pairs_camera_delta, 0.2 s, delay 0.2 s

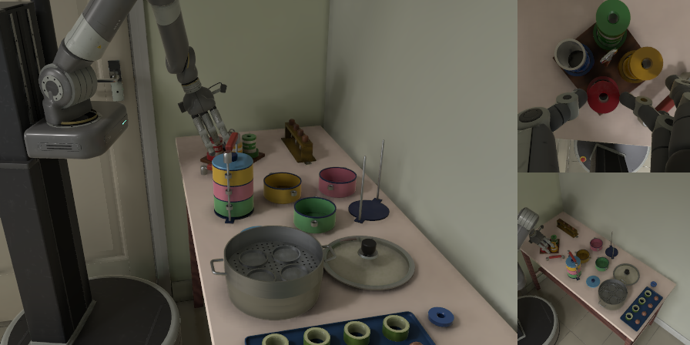R -149 -122 1713, 33 81 48, 26 41 -88, 47, tips 0 -36 176, 30 95 176, 0 34 178, -30 95 176. Base. Camera 707, -1 -91 -43

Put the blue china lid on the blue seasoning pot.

position x=+8 y=-24 z=-10 rotation rx=+0.0 ry=-1.3 rz=-0.6 grip=+26 thumb thumb_x=+0 thumb_y=-13 thumb_z=+0 index index_x=+0 index_y=+24 index_z=-15 middle middle_x=+0 middle_y=+13 middle_z=+0 ring ring_x=+0 ring_y=+19 ring_z=-11
